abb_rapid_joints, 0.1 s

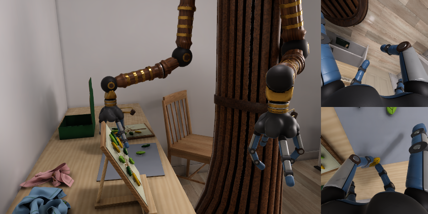R joints -49 -4 62 82 3 -80 -15, 493 -367 67, 1 -1 -100, 100 4 1, 14, tips 0 -17 179, 129 0 171, 0 17 178, -128 0 171. L joints 5 -26 18 111 8 -87 -65, 302 396 143, 0 0 -100, -73 68 0, 56, tips 0 38 179, 146 0 157, 0 -38 179, -146 0 158. Torso joints 713. Base. Camera 1084 837 545, -58 -78 -23, -80 60 -3
T_ROB_R: MoveAbsJ [-49.4,-3.8,61.9,81.8,3.1,-79.5,-15.3], vmax, fine, tool0;
T_ROB_R: g_MoveTo 14.0;
T_ROB_R: Set_thumb [0.0,-17.1,179.2];
T_ROB_R: Set_index [129.4,0.0,170.7];
T_ROB_R: Set_middle [-0.3,16.5,178.2];
T_ROB_R: Set_ring [-128.4,0.0,171.4];
T_ROB_L: MoveAbsJ [4.9,-25.7,17.9,111.4,7.7,-86.9,-64.8], vmax, fine, tool0;
T_ROB_L: g_MoveTo 55.7;
T_ROB_L: Set_thumb [0.0,37.7,178.7];
T_ROB_L: Set_index [145.7,0.0,157.3];
T_ROB_L: Set_middle [-0.5,-37.6,178.8];
T_ROB_L: Set_ring [-145.7,0.0,158.0];
Set_torso [712.7];
Set_base [0.0,0.0,0.0];

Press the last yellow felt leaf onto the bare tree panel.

T_ROB_R: MoveAbsJ [-51.2,-11.9,60.8,88.9,10.6,-82.9,-15.4], vmax, fine, tool0;
T_ROB_R: g_MoveTo 0.1;
T_ROB_R: Set_thumb [0.0,-8.3,174.8];
T_ROB_R: Set_index [126.1,0.0,172.5];
T_ROB_R: Set_middle [-0.3,5.5,173.2];
T_ROB_R: Set_ring [-127.5,0.0,171.8];
T_ROB_L: MoveAbsJ [4.9,-25.7,17.9,111.5,7.6,-87.0,-64.7], vmax, fine, tool0;
T_ROB_L: g_MoveTo 55.3;
T_ROB_L: Set_thumb [0.0,37.8,178.7];
T_ROB_L: Set_index [145.5,0.0,157.6];
T_ROB_L: Set_middle [-0.5,-37.3,178.8];
T_ROB_L: Set_ring [-145.6,0.0,158.0];
Set_base [0.0,0.1,0.0];
